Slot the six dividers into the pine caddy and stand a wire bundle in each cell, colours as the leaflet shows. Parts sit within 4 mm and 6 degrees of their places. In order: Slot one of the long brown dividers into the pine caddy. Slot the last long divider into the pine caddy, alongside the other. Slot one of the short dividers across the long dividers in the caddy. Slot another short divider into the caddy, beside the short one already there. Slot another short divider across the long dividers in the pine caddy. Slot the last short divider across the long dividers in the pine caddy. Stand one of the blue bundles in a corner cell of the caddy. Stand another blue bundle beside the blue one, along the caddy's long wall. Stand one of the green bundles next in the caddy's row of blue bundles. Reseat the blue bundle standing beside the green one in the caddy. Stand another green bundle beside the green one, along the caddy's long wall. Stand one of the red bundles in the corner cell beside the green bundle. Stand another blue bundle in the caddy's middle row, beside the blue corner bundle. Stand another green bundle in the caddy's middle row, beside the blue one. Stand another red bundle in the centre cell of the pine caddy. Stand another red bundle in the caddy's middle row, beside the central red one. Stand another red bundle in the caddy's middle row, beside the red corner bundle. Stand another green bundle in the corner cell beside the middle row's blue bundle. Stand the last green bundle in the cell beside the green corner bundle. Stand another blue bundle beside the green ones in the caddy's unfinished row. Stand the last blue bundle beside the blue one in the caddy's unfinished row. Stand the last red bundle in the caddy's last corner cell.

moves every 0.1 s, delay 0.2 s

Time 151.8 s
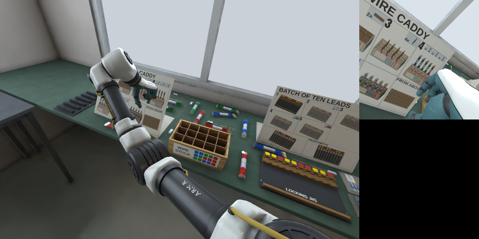C539 R469595391500600499558500581019t515523624i515571626m506543575r490540566l479539560e486589312 E460532

B488471540
B490477532
B493483523
B496490514
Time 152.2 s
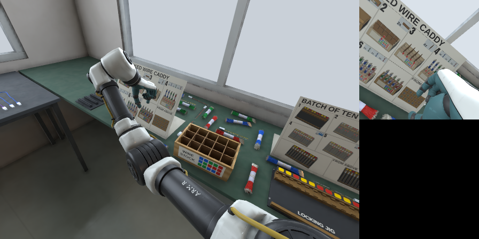C539 R469594391500600500558500581019t515523624i515571626m506543575r490540566l479539560e486589311 E460532

hold
hold
hold
hold
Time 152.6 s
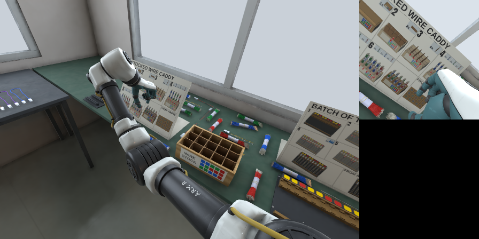C539 R469594391501600500558500581019t515523624i515571626m506543575r490540566l479539560e486589311 E460532

hold
hold
hold
hold
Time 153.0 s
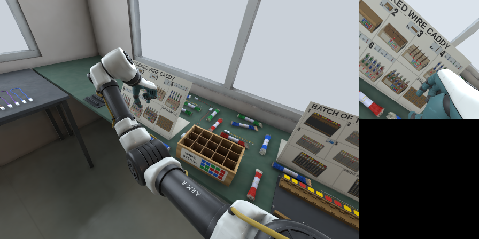C539 R470594391500600500558500581019t515523624i515571626m506543575r490540566l479539560e487589312 E460532

R501507496
R503518494
R505531492
R505538491501501500500
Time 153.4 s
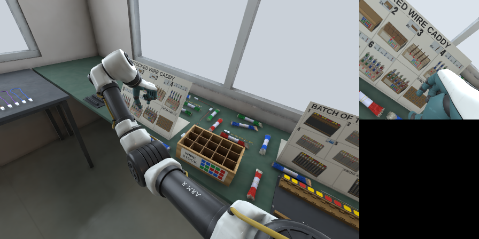C539 R471600390500600500558500581019t515523624i515571626m506543575r490540566l479539560e488592311 E460532

R504545492
R503549494
R502549497
R501547498
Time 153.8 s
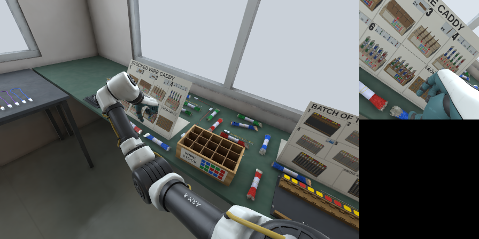C539 R472616388500600500559499581019t515523624i515571626m506543575r490540566l479539560e492604305 E460532

R500539499
R500532498
R500522498
R500515498
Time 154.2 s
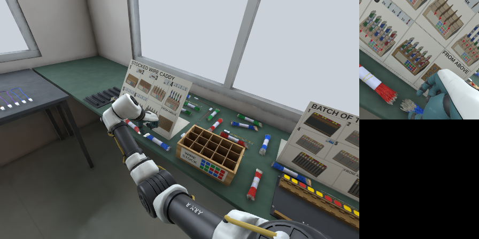C539 R472635388501600500559500581019t515523624i515571626m506543575r490540566l479539560e495611301 E460532

R500507499
hold
hold
hold
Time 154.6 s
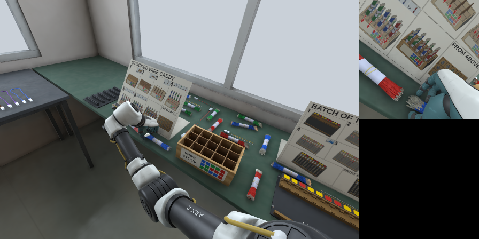C539 R472638388500600500559500581019t515523624i515571626m506543575r490540566l479539560e496613300 E460532

Rt500505500i500494499
hold
Rt500505500i500494500
Rt500504500i500496500
Rt500504500i500496500
Rt500502499i500497499m500500499r500500499l500500499
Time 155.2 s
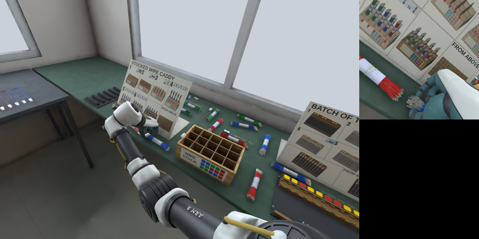C539 R472638388500600500559499581012t515528624i515565626m506543574r490540566l479539560e496613300 E460532

Rm500500497r500500498l500500498
Rt500504499i500495499r500500497l500500497
Ri500496499m500500497r500500497
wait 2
R500488499500500501500
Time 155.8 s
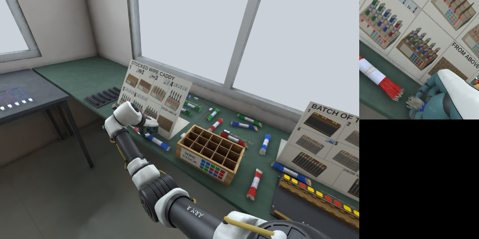C539 R472638388500600500559499581011t515527624i515564625m506544571r490540563l478539557e496613300 E460532

R499477499
R499463499
R500455498
R500447499m500500498r500501499l501501499
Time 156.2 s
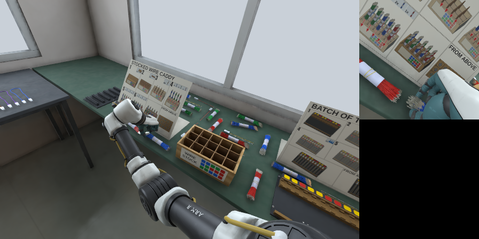C539 R472633388500600500559500581011t515528624i515564625m506544571r490540562l478539557e495611302 E460532

R500446499
R500450499
R501457499
R501465499
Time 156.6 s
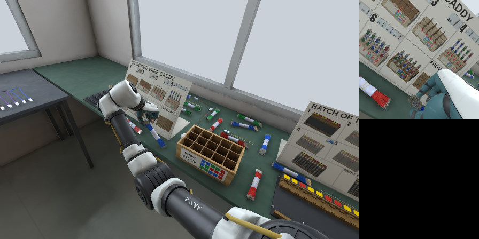C539 R472613388499600500559500581011t515528624i515564625m506544569r490541562l479540556e491602306 E460532

R500473498499500500500
R500484498
hold
hold
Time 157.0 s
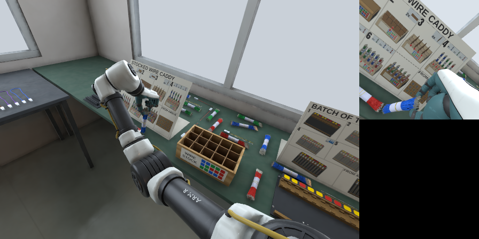C539 R472600388499600499559501581011t515528624i515564625m506544569r490541562l479540556e489596309 E460532

hold
R495489501501498500500t501509498i501492498
R490478503501495500500t501515496i502487496m500500499r500500498l500500499
R483466505500492500500t502518495i503483495m500500497r500500497l500500498
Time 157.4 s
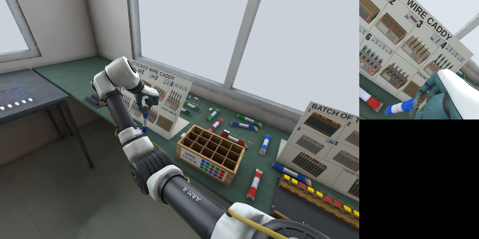C539 R472600388500600499559501581011t515528624i515564625m506544569r490541562l479540556e489595309 E460532

R480459505500489500500t502518495
R478452504500488500500m500500497r500501497l500501498
R478450503500487500500m500500497l500501498
R480451501500488500500i502483494m500501498r500501498l500501498
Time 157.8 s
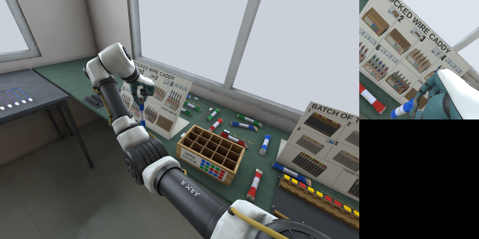C539 R465586390500600499548501588009t515529624i516564625m506544566r490541559l479540554e484582312 E460532

R484457499501490500500
R488466497501492500500m500501499r499501499
R491475497501493500500
R495485498
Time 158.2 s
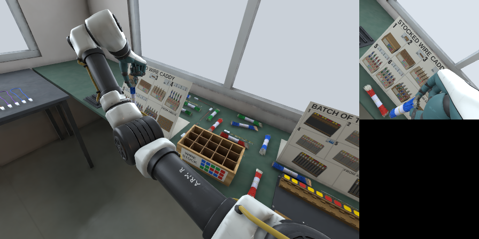C539 R458568391500600500534500594010t515529624i515563625m506544564r490542557l478542552e481566313 E460532

R498493498
R500497498
hold
hold
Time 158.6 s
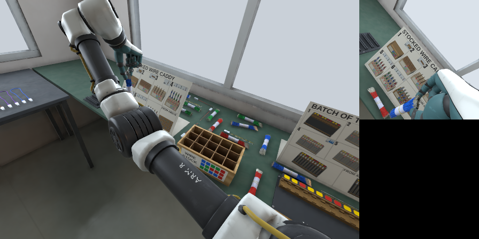C539 R456563391500600500530500596010t515529624i515563625m507545563r489543556l478542551e480564313 E460532

hold
hold
B497497500
B492492500
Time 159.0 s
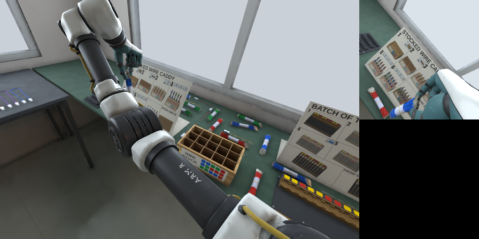C539 R456563391500600500530500595010t515529624i515563625m507545563r489543556l478542551e480564313 E460532

B486486500
B480481499
B475476499
B471471499
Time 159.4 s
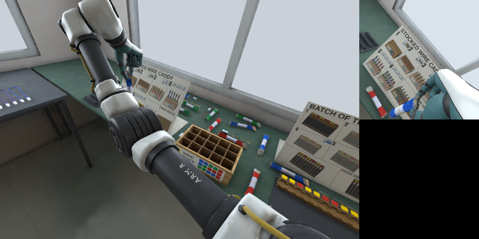C539 R457563391500600500530500595010t515529624i515563625m507545563r489543556l478542551e483564313 E460532

B468468499
B466466499
B463464500
B462462500
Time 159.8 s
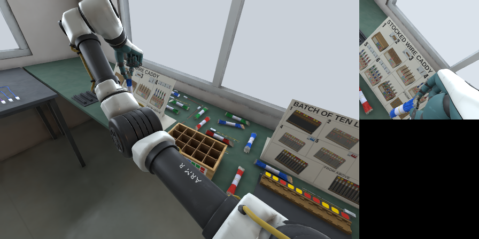C539 R456563391500600500530500595010t515529624i515563625m507545563r489543556l478542551e483564313 E460532

B463463499
B463464499
B465466499
B468468499
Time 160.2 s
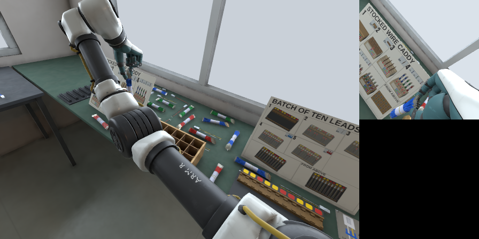C539 R456563391500600500530500595010t515529624i515563625m507545563r489543556l478542551e483564313 E460532

B472473499
B477477499
B481481500
B487487500
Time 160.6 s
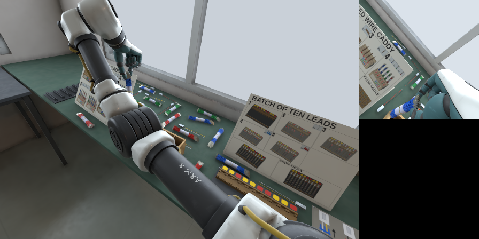C539 R455563391500600500530500595010t515529624i515563625m507545563r489543556l478542551e479564313 E460532

B493493500
hold
hold
hold
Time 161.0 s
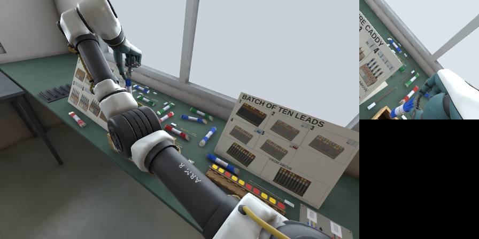C539 R455563391500600500530500595010t515529624i515563625m507545563r489543556l478542551e479563313 E460532

hold
R503497499500500500500
hold
R500498498
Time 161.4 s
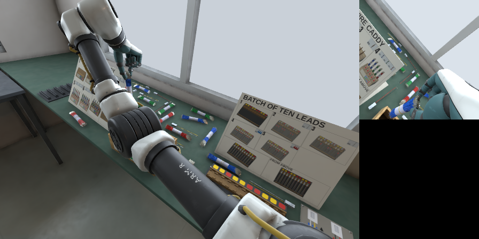C539 R456563391500600500530500595010t515529624i515563625m507545563r489543556l478542551e481564313 E460532

hold
hold
hold
Rr500501499l501499501
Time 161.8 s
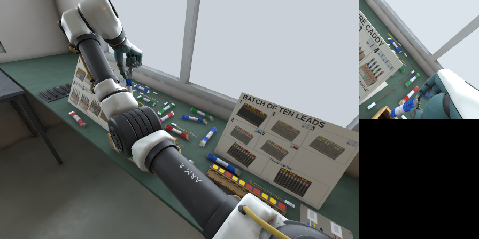C539 R456563391501600500530500595010t515529624i515563625m507545563r490543556l478541552e480564313 E460532

hold
hold
Rl501499501
hold
Rl501499501
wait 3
R502507496
R503517495
R503529495
R503535495501500500500
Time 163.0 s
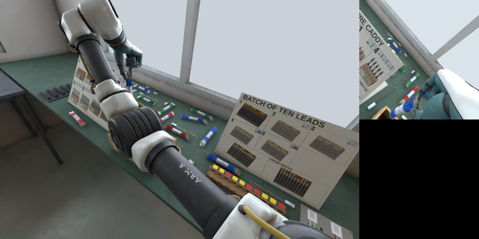C539 R456566391500600500530500595010t515529624i515563625m507545563r490543556l479540553e481568313 E460532

R502542496
R500546497
R500546498
R500542498
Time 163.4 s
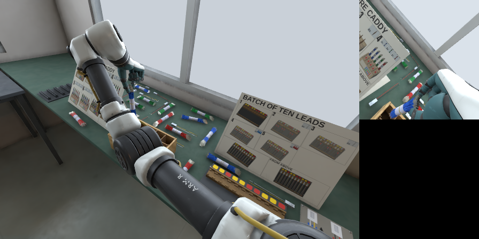C539 R457581390500600501530499595010t515529624i515563625m507545563r490543556l479540553e482583310 E460532

R500535498
R500529498
R500520499
R500514499
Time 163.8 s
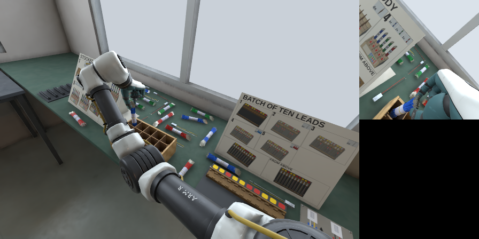C539 R457600389500600501530499595010t515529624i515563625m507545563r490543556l479540553e485593307 E460532

R500506499
R500502498
hold
hold
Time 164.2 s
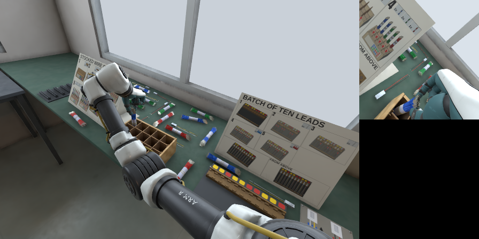C539 R457604390500600501530499595010t515529624i515563625m507545563r490543556l479540553e485596306 E460532

Rt501509498i501491498l500499501
Rt500501500i500499500l500500501
Rt500498500i500502500l500501500
Rt500496500i500504500l500501500
Rt500496500i500504500
Ri500503500
Rm500499502r500499502l501500501
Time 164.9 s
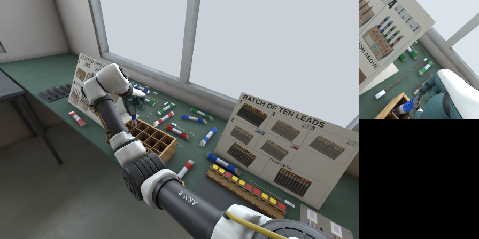C539 R457604390500600501530499595015t515526624i515567625m507545563r490543556l478540553e485596306 E460532

Rm500499505r500498504l501500502
Ri500501500m500500506r500499504l500500503
Rm500500506r500498505l500500503
Rm500500505r500500504l500500503
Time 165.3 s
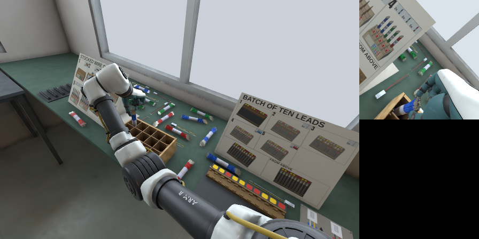C539 R457604390500600501530499595018t514524625i515569625m507544567r490542559l478540555e485596306 E460532

Rm500499504
Rm500500503r500500502l501500502
R500496499t501499500i500501500r500500502
R500488499
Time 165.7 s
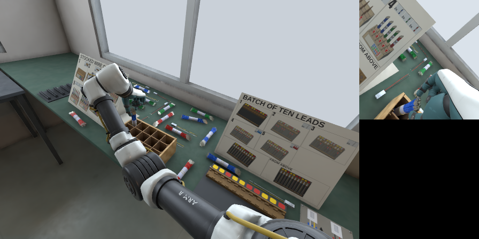C539 R457604390500600501530499595018t514524625i515570626m507543572r490542563l478540558e485596306 E460532

R501478499m500500501r500500501l500499501
R504472501500500501500r500499501
R509472504500499501500
R522480512499499502500r500499501
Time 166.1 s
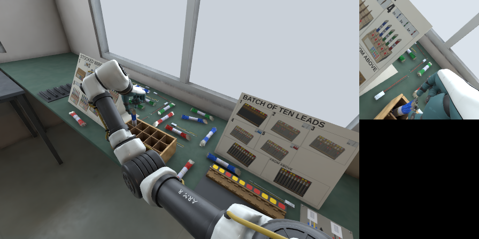C539 R458599390500600501530499595019t515523625i515571626m507544574r490541565l478539559e485592308 E460532

R534489519499499502500l501500500
R544499524498499501500
R548505524499499499500
R549509523499500498500
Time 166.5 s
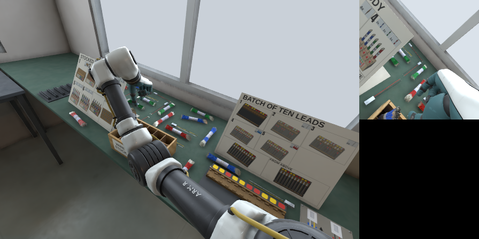C539 R468593396498600499528501596019t515523625i515571626m507543574r490540566l479539560e492590315 E460532

R548510522
R549511521499500498500
R549512520
R549513518500500498500
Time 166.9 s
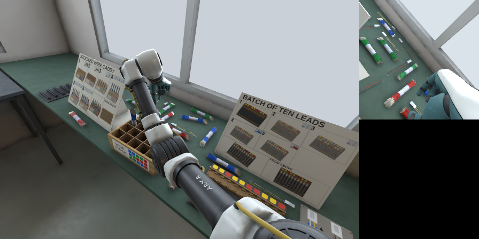C539 R490598407500600497528503596019t515523625i515571626m507543574r490540566l479539560e506592321 E460532

R550513518501500498500
R550514517501500498500
R550514516501499499500
R550515514501498499500
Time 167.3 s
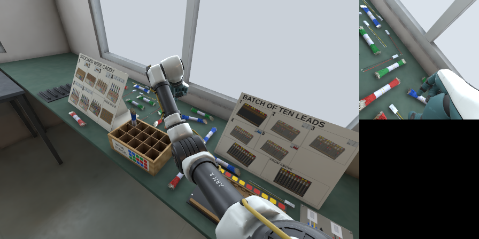C539 R508604414503600497528502596019t515523625i515571626m507543574r490540566l479539560e521594325 E460532

R550516514501498499500
R550517513502498499500
R548518511502498500500
R542520508502497501500
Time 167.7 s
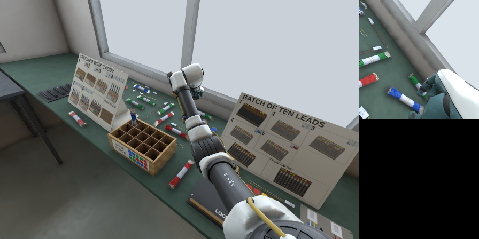C539 R529611421504600498525501597019t515523625i515571626m507543574r490540566l479539560e536596326 E460532

R535520506501497502500
R526519504501497503500
R518515502501497503500
R510509500
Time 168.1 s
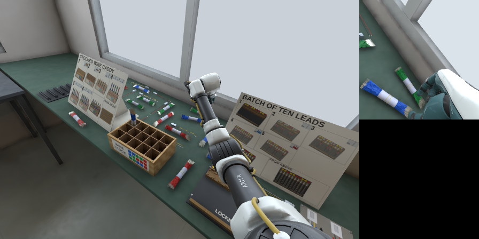C539 R545620425502600499522500598019t515523625i515571626m507543574r490540566l479539560e548596324 E460532

hold
hold
hold
R500507496500502500500
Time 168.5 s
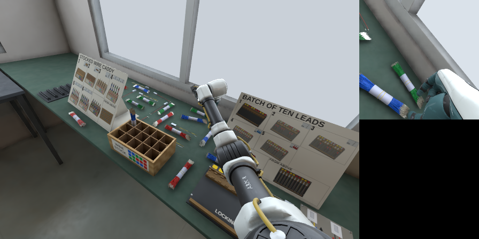C539 R548624425500600500519500598019t515523625i515571626m507543574r490540566l479539560e551597324 E460532

R500518494501503500500
R499526494
R499527496500501500500
R500523497
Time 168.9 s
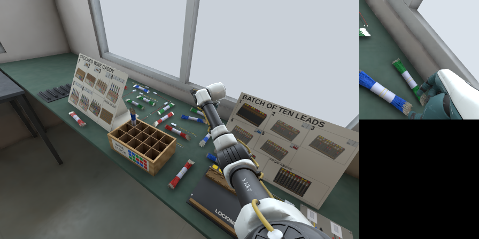C539 R548630424500600500522499598019t515523625i515571626m507543574r490540566l479539560e552600321 E460532

R500517498
R500507498
hold
hold
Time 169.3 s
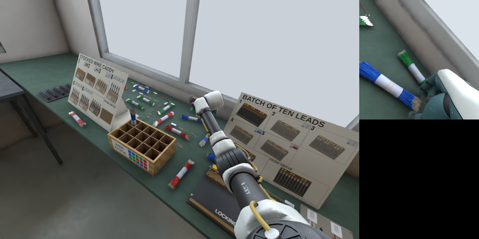C539 R548638424500600500522500597019t515523625i515571626m507543574r490540566l479539560e551603320 E460532

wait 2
Rt500505500i500494500
hold
Rt500505500i500494500
Rt499505500i500494500
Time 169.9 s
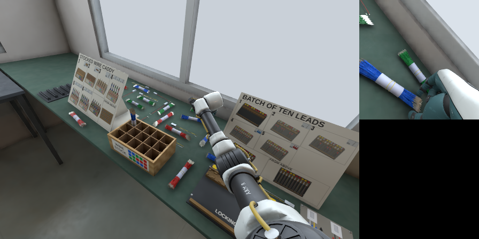C539 R548638424500600500522500597014t515526625i515567626m507543574r490540566l479539560e551603320 E460532

Rt500505500i500496500
Rt500503499i500496499l500500499
Ri501496498m500500498r500500498l500501498
Rm500500497r500500497
Rm500500497l500501498
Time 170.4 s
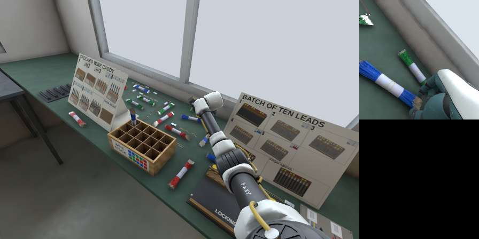C539 R548638424500600500522500597011t515528625i515565626m507543574r490540566l479539559e551603320 E460532

Rt500504499m500500497r500501498l500500498
hold
R500496498
R500488498
R500477498501501501500
